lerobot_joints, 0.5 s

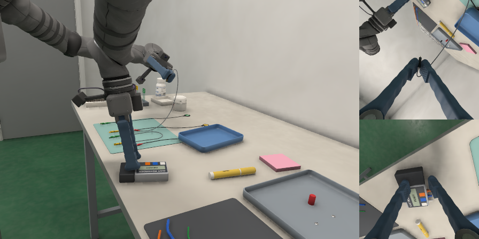R joints 95 19 -119 117 -132 82 -97, 419 -54 37, 17 -7 -98, 7 100 -6, 39. L joints 38 58 -45 90 -53 71 104, 536 201 196, 13 -98 -16, 84 19 -51, 4. Camera 412 -622 320, 19 93 -31, 98 -19 5
{"right_j1.pos": 95.3, "right_j2.pos": 19.0, "right_j3.pos": -119.0, "right_j4.pos": 117.5, "right_j5.pos": -131.7, "right_j6.pos": 82.0, "right_j7.pos": -96.9, "right_grip.pos": 31, "left_j1.pos": 38.1, "left_j2.pos": 58.5, "left_j3.pos": -45.4, "left_j4.pos": 90.0, "left_j5.pos": -53.4, "left_j6.pos": 71.4, "left_j7.pos": 104.0, "left_grip.pos": 3}

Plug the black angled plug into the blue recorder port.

{"right_j1.pos": 93.6, "right_j2.pos": 19.9, "right_j3.pos": -119.1, "right_j4.pos": 117.4, "right_j5.pos": -133.3, "right_j6.pos": 79.7, "right_j7.pos": -95.8, "right_grip.pos": 0, "left_j1.pos": 38.3, "left_j2.pos": 58.3, "left_j3.pos": -45.5, "left_j4.pos": 89.6, "left_j5.pos": -53.5, "left_j6.pos": 71.7, "left_j7.pos": 103.9, "left_grip.pos": 0}
